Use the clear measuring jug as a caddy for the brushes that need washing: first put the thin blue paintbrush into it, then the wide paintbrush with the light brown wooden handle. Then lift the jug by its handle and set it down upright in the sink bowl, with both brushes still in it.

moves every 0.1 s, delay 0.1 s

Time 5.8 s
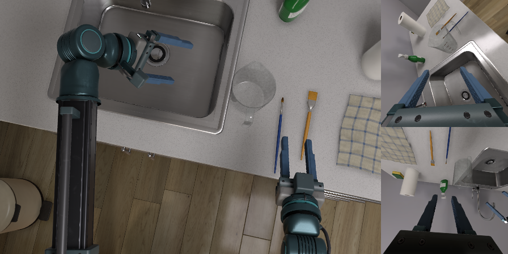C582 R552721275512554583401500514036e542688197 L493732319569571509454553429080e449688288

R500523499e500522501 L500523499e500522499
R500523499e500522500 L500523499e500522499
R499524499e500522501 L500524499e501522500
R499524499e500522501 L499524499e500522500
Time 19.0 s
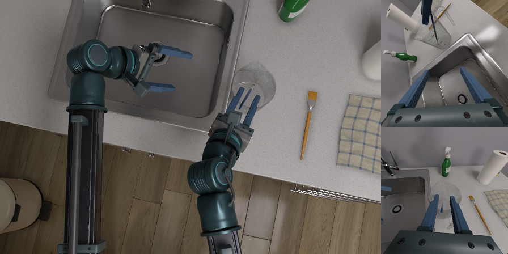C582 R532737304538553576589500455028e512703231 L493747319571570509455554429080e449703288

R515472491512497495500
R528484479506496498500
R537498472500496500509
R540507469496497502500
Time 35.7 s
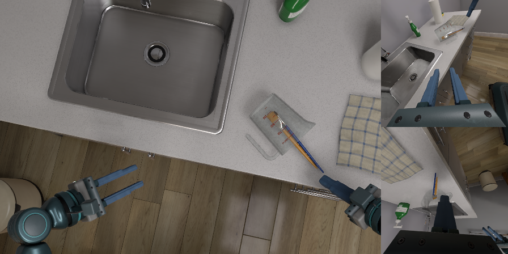C582 R578750257457578545427499431000e590700207 L466737257570558542539518410026e427700206

R515503503498502497500 L484498491501495500500
R507501500
R502499499 L498499498
hold
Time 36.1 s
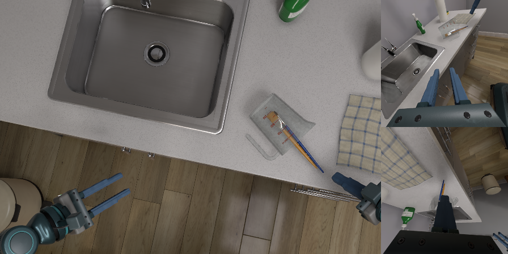C582 R582751257459580544426500432000e593700209 L462736255568557546543519412026e425700201

hold
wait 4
R499500500 L500501498
R500507500e500508500 L500507498e500508499
R500516499e500516500 L500516499e500516500
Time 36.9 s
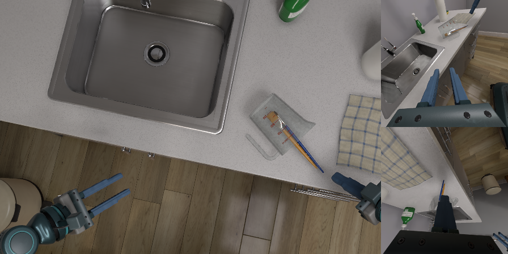C582 R582751258460580544426500432000e592701209 L462737254568557545543519412026e425701201

R500523499e499522501 L500523500e501522501
R499527499e498523502 L499527499e501523501
R500527499e498523502 L499527499e501523501
R500524499e500522501 L500524499e500522501
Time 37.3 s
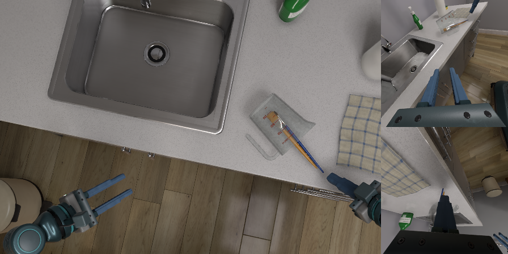C582 R582763257460581543426500432000e592712209 L462749254568559545543518412026e425712202

R500518499e502522498 L500517499e499522499
R500509499e502513498 L500508499e499513499
hold
hold
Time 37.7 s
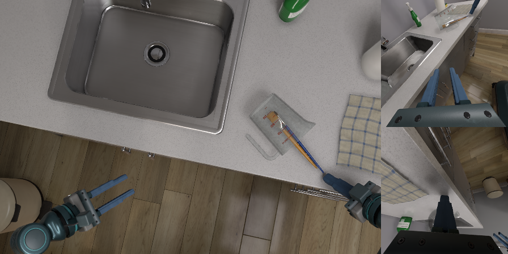C582 R582768257460580544426500432000e593717209 L462753254568557545543519412026e425717201

hold
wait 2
R499500501499500499500
R498502502498500498500
R498503502498500498500
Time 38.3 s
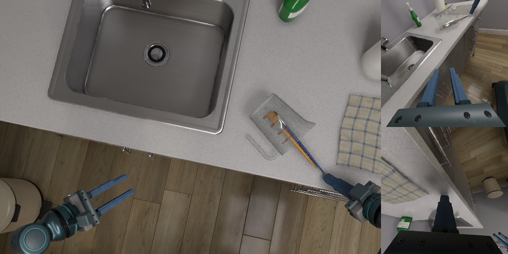C582 R582768258460581543426500432000e592717210 L462753254568557545543519412026e425717201

R498502501498500498500
R498502501498500498500
R499501500
R500501499499500499500
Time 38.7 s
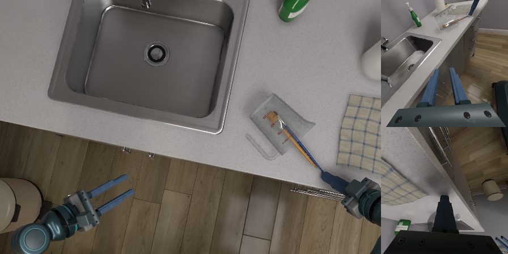C582 R581770259462583541426500432000e590717211 L462753254568557545543519412026e425717201

R500501499499500498500
R500501499499500498500
R500499499500500500500
hold
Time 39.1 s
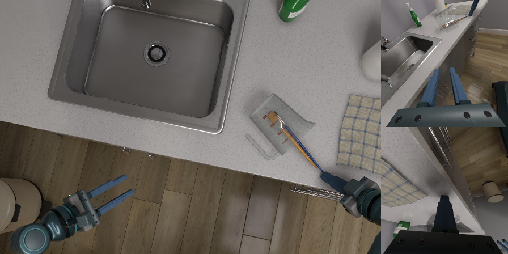C582 R581770259464584540426501432000e590717212 L462753254568557545543519412026e425717201

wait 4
R499499500
R498499501
R496499504
R494499507
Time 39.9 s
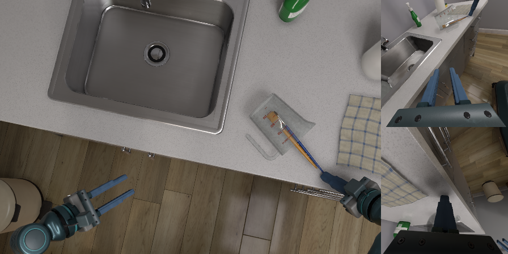C582 R581770259464584540426500432000e590717212 L462753254568557545543519412026e425717201

R492499509
R490499512
R490499512
R491499511
